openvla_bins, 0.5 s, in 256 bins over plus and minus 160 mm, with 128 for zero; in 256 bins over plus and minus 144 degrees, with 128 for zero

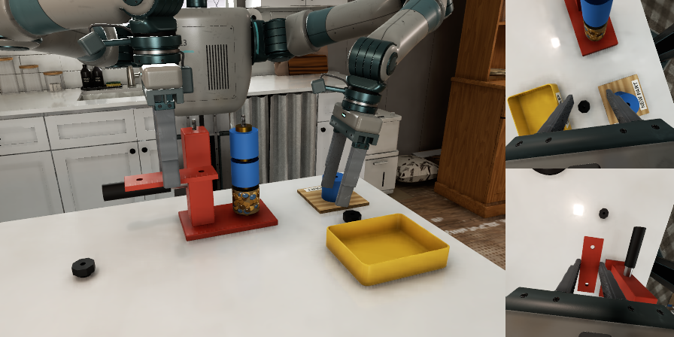R -129 7 609, 2 94 35, -30 -33 89, 44. L 165 44 790, -19 93 32, -14 -35 93, 80. Base. Camera 388, -2 -94 -35

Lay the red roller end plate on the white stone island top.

130 209 159 128 128 128 67 92 124 147 126 123 143 160 128 128 128
